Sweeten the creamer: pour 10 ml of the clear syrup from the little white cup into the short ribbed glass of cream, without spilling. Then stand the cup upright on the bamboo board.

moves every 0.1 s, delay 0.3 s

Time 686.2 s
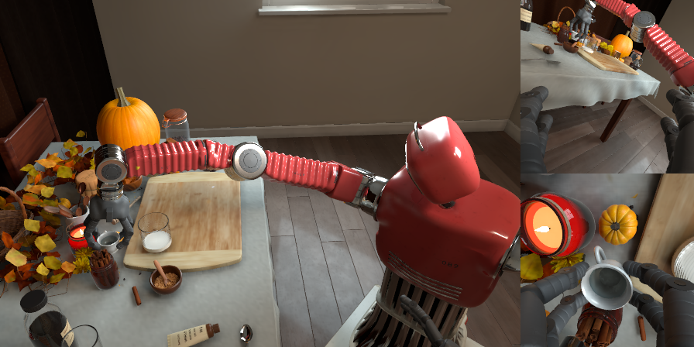C535 R401678436479598493593522528036t519473646i518525646m482525646r482473646e490636465 L566681368425507566559462571126t518574647i518426647m482426647r482574647e666735340

R507490503
R504495502
R502497501
hold
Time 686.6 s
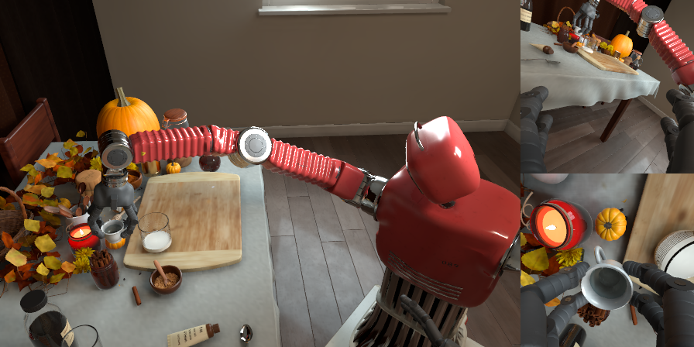C535 R405671437479598493593522528035t519474646i518525646m482525646r482474646e492629470 L566681368426507566559462571126t518574647i518426647m482426647r482574647e666735340

hold
hold
hold
hold
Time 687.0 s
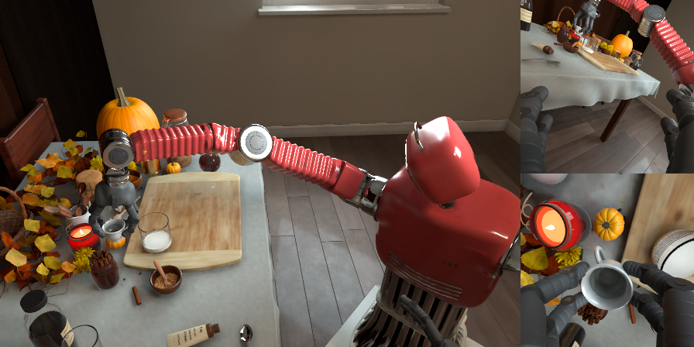C535 R405671438479598493593522528035t519474646i518525646m482525646r482474646e493629471 L566681368425507566559462571126t518574647i518426647m482426647r482574647e666735340

hold
hold
R502494502501497499500
R503489503501495498500
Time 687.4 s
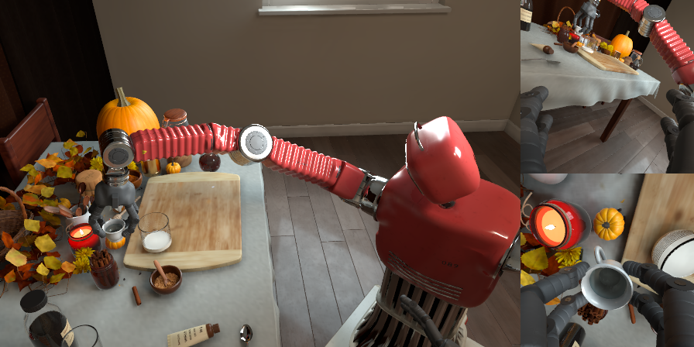C535 R405671438479598493593522528035t519474646i518525646m482525646r482474646e493629471 L566681368425507566559462571126t518574647i518426647m482426647r482574647e666735340

R505486504500493498500
R508483507500490499500
R511482510500488500500
R513483511500486500500
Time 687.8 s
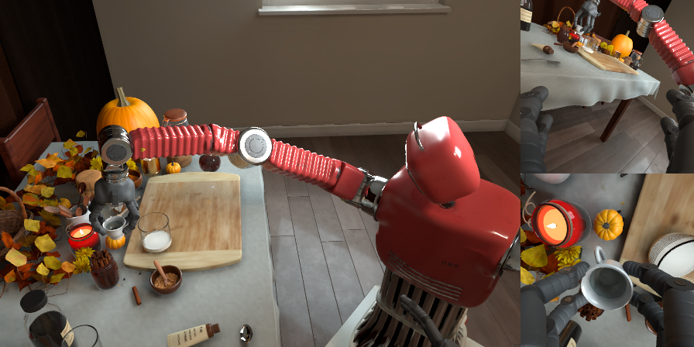C535 R406668438482598493592520534035t519474646i518525646m482525646r482474646e492630469 L566681368425507566559462571126t518574647i518426647m482426647r482574647e666735340

R514488513501485501500
R516490513503485501500
R518493514504485503500
R518496513505485504500
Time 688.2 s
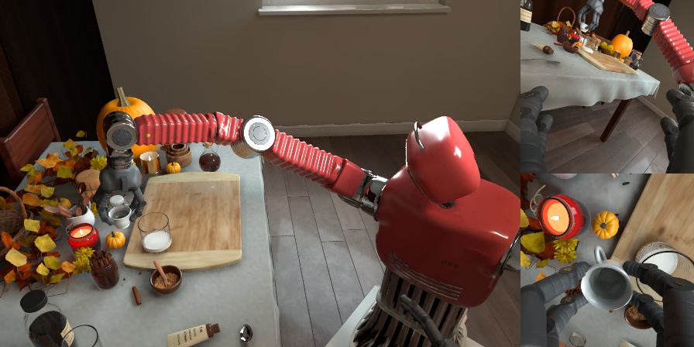C535 R411662443483598490583520552035t519474646i518525646m482525646r482474646e495623478 L566681368426507566559462571126t518574647i518426647m482426647r482574647e666735340

R517499513506485505500e513490534
R516500511507486506500
R514502509507488507500
R511501507506490508500i501483495m501484495r501516496
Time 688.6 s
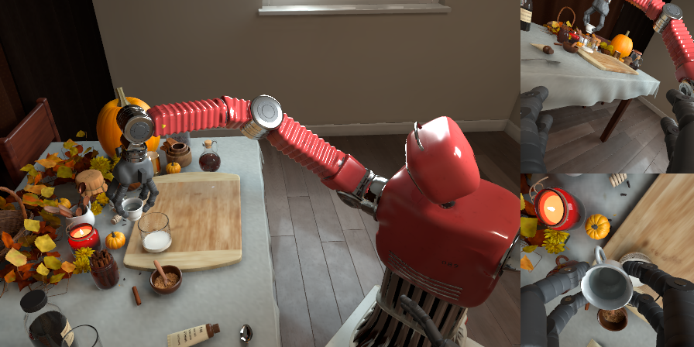C535 R418661448479598493569519570035t519474646i518525646m482525646r482474646e501617492 L566681369426507566559462571126t518574647i518426647m482426647r482574647e666735340

R509501505505493507500
R507500503504495505500
R503499502503497503500
hold
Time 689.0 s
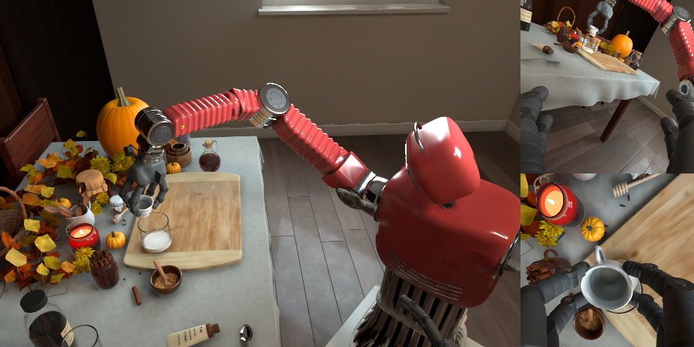C535 R422662451469595498555519581035t519474646i518525646m482525646r482473646e506614501 L566681368426507566559462571126t518574647i518426647m482426647r482574647e666736340

hold
hold
hold
Rt499509498i501484494m501484495r501516495
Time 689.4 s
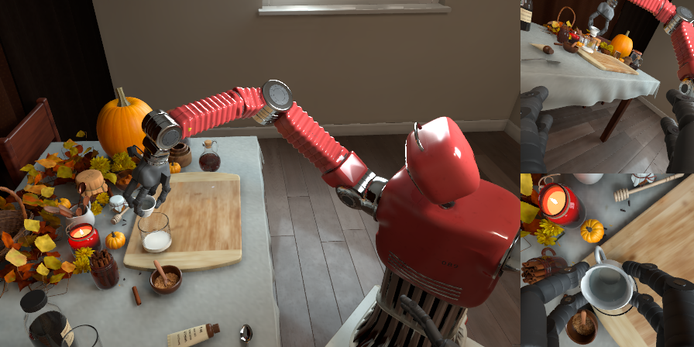C535 R423663452467594500552518583035t519474646i518525646m482525646r482473646e507613502 L566681368425507566559462571126t518574647i518426647m482426647r482574647e666736340

Ri501484494m501484495r501516495
Ri501484495m501484495r501516495
Ri501484495m501484495r501516495
Ri501484495m501484495r501516495
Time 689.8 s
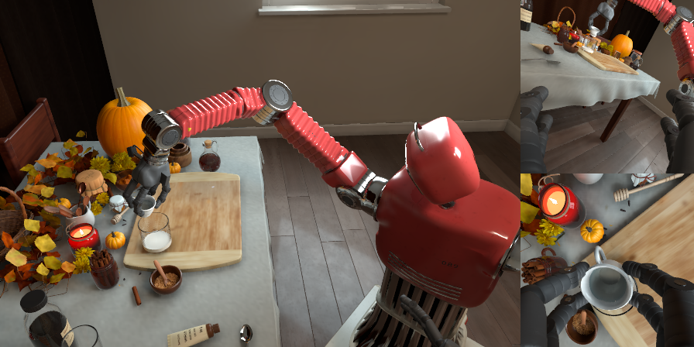C535 R423663452467594500552518583035t519474646i518524646m482525646r482473646e507613502 L566681368425507566559462571126t518574647i518426647m482426647r482574647e666736340

Ri501484495m501484495r501516495
Ri501484495m501484495r501516496
Ri501484495m501484495r501516496
Ri501484495m501484495r501516495
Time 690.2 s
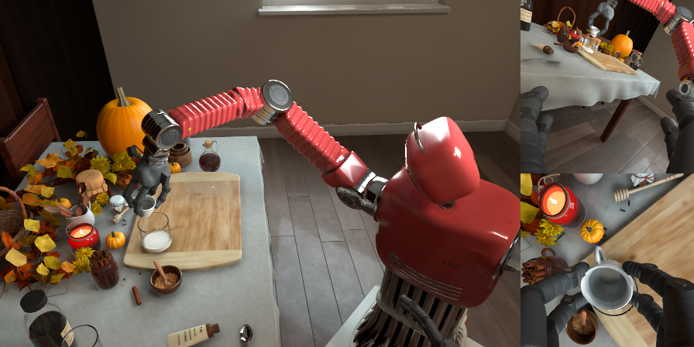C535 R423663452467594500552518583035t519474646i518525646m482525646r482473646e507613502 L566681368425507566559462571126t518574647i518426647m482426647r482574647e666736340

R501498501500500501500i501484495m501484495r501516495
R502498501501501503500i501484495m501484495r501516495
R502499500503501506500i501484495m501484495r501516495
R502499499506501508500i501484495m501484495r501516496
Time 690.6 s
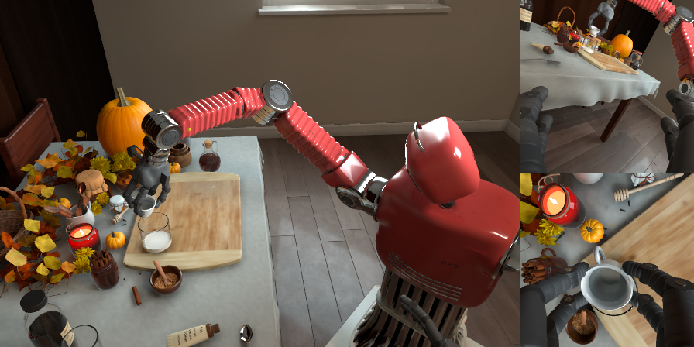C535 R423663452467594500552519583035t519474646i518524646m482525646r482473646e507613503 L566681368425507566559462571126t518574647i518426647m482426647r482574647e666736340

R502499499507500509500i501484495m501484495r501516496e505495500
R502499500507500509500i501484495m501484495r501516495e503499503
R501499500505500508500i501484495m501484495r501516495
R501498500505500507500i501484495m501484495r501516495e501499502
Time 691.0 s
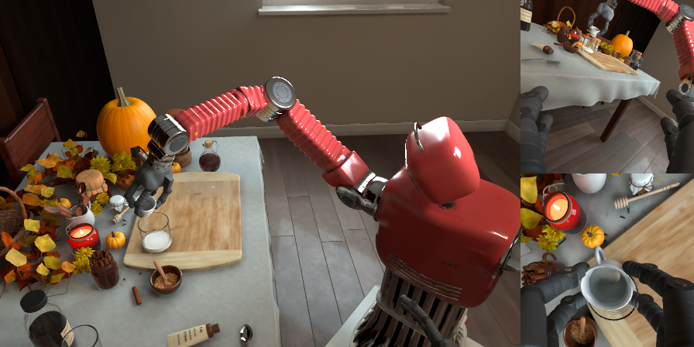C535 R423663451457590507551518584035t519474646i518524646m482525646r482473646e509610503 L566681368426507566559462571126t518574647i518426647m482426647r482574647e666736340

R502498500505500506500i501484495m501484495r501516495
R502500500504500506500i501484495m501484495r501516496e500501502
R502499499504500507500i501484495m501484495r501516496
R502499500504500506500i501484495m501484495r501516496e499501502
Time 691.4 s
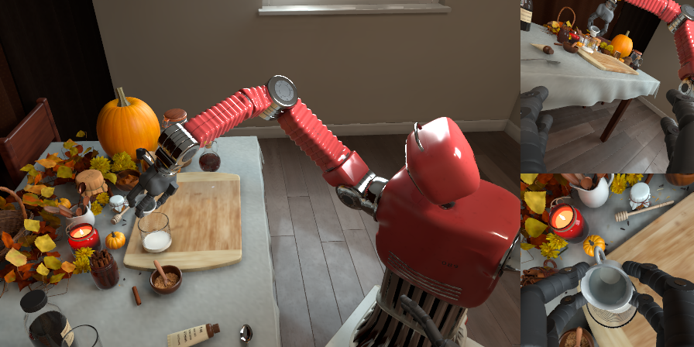C535 R423663451448584514549517585035t519474646i518524646m482525646r482473646e510610503 L566681369425507566559462571126t518574647i518426647m482426647r482574647e666735340

R502498500504500506500i501484495m501484495r501516495e498502502
R501500500503500504500i501484495m501484495r501516495e497504502
R501500500503500503500i501484495m501484495r501516495
R501498500502500503500i501484495m501484495r501516495
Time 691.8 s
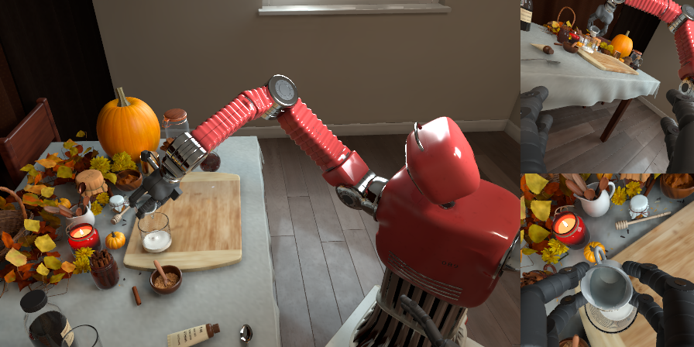C535 R423663451440578519548516586035t519474646i518524646m482525646r482473646e510610504 L566681369425507566559462571126t518574647i518426647m482426647r482574647e666735340

R502497501502500503500i501484495m501484495r501516495
Ri501484495m501484495r501516495
R501499501501500501500i501484495m501484495r501516496
R501499500501500501500i501484495m501484495r501516496
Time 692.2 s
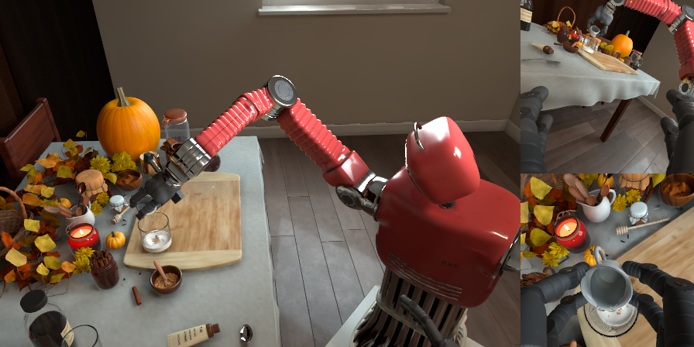C535 R423663451437575521547515587035t519474646i518524646m482525646r482473646e510610504 L566681368425507566559462571126t518574647i518426647m482426647r482574647e666735340

Ri501484495m501484495r501516495
Ri501484495m501484495r501516495
Ri501484495m501484495r501516495
Ri501484495m501484495r501516495
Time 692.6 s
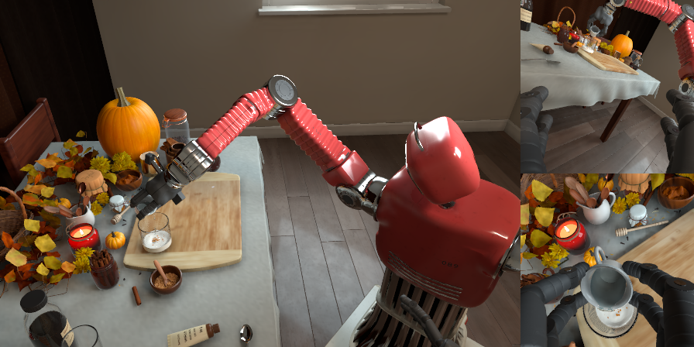C535 R423663451436574522547514587035t519474646i518524646m482525646r482473646e510610503 L566681368425507566559462571126t518574647i518426647m482426647r482574647e666735340

Ri501484495m501484495r501516495
Ri501484495m501484495r501516495
Ri501484495m501484495r501516496
Ri501484495m501484495r501516496
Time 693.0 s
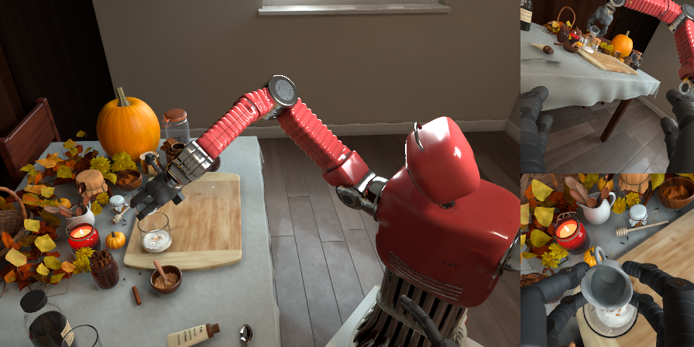C535 R423663451436574522547514587035t519474646i518524646m482525646r482473646e510610503 L566681368425507566559462571126t518574647i518426647m482426647r482574647e666735340

Ri501484495m501484495r501516495
Ri501484495m501484495r501516495
Ri501484495m501484495r501516495
Ri501484495m501484495r501516495
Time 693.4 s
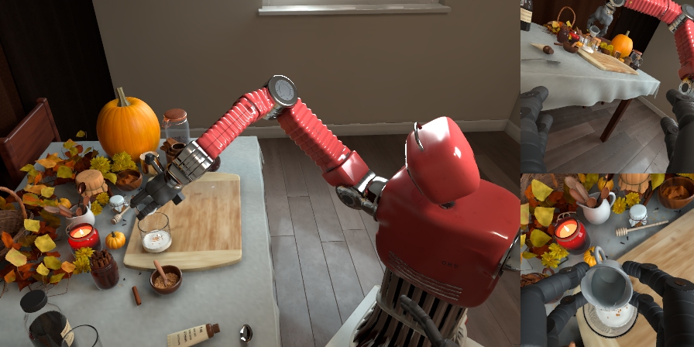C535 R423663451436574522547514587035t519474646i518524646m482525646r482473646e510610503 L566681368425507566559462571126t518574647i518426647m482426647r482574647e666735340

R500498501499500499500i501484495m501484495r501516495
R500497501497500497500i501484495m501484495r501516495
R500497502494500493500i501484495m501484495r501516496
R499496502492500489500i501484495m501484495r501516496
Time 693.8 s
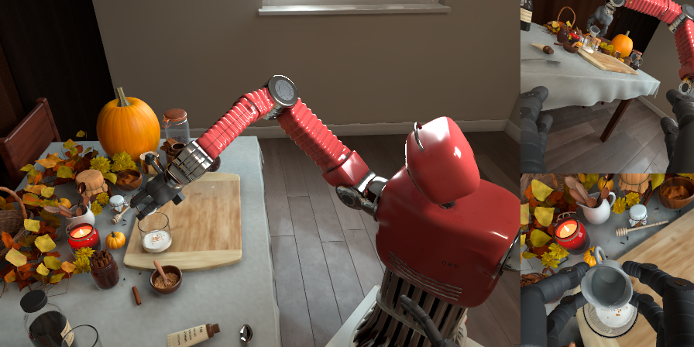C535 R423663451437574522547515587035t519474646i518524646m482525646r482473646e510610504 L566681368425507566559462571126t518574647i518426647m482426647r482574647e666735340

R498496502490500486500i501484495m501484495r501516495
R498497502489500485500i501484495m501484495r501516495
R498497505488500485500i501484495m501484495r501516495
R499497510489500485500i501484495m501484495r501516495
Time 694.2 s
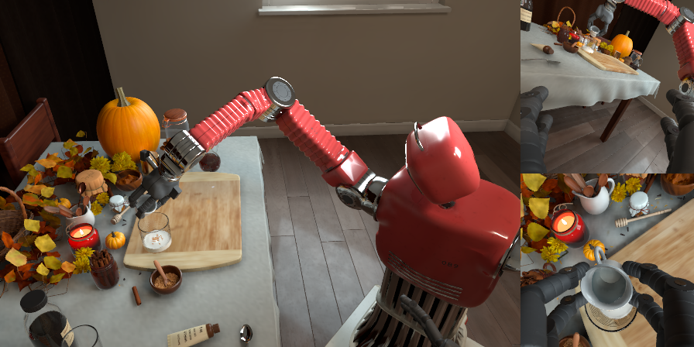C535 R423663451448585513549517585035t519474646i518524646m482525646r482473646e507613505 L566681368425507566559462571126t518574647i518426647m482426647r482574647e666735340

R499497516489500485500i501484495m501484495r501516495
R500497523489500485500i501484495m501484495r501516496
R500498531489500485500i501484495m501484495r501516496
R500500538490500487500i501484495m501484495r501516495
